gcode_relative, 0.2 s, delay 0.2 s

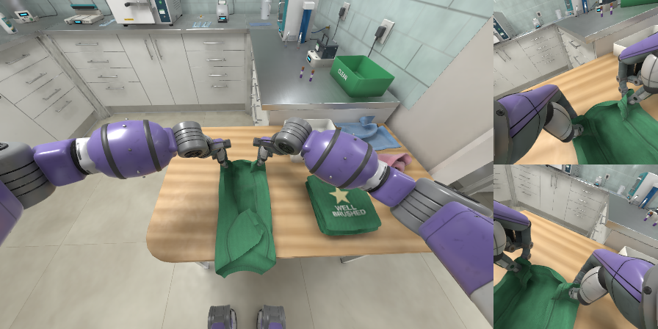R 539 -48 847, -11 24 -97, 99 4 -11, 0, tips 16 40 123, 16 55 124, 7 44 64, -10 43 57. L 532 75 847, -10 -24 -97, -99 -3 11, 0, tips 16 -38 123, 16 -55 125, 6 -45 65, -10 -43 58. Base. Head 0 52. Camera 160 0 1311, 62 0 -78, 0 -100 0

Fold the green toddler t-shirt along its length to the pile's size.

T1 G91 G1 X-1.8 Y-0.1 Z2.0 A0.0 B-0.3 C0.0 S0.0
T2 G91 G1 X-1.9 Y0.1 Z2.8 A0.0 B-0.3 C0.0 S0.0
